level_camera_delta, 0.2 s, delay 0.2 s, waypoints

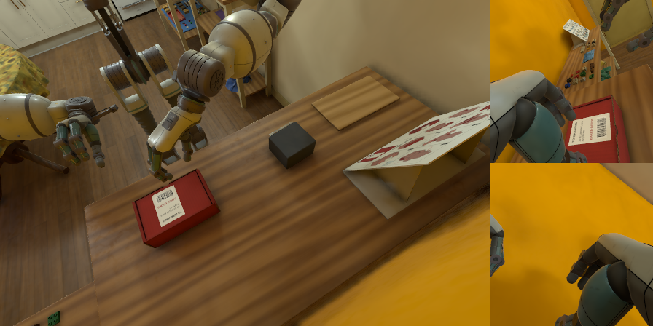R -480 463 324, 43 38 -82, 13 -92 -36, 55, tips 21 21 153, 30 96 154, 6 96 155. L -249 499 313, -13 97 -18, 62 22 75, 55, tips 21 -21 153, 30 -96 155, 6 -96 154. Base. Camera 688, -10 85 52, 99 11 0

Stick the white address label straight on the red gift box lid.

R492491501500500500520t500488500i500511500m500511500 L534479517491490508520t500512500i500489500m500489500 B500500500
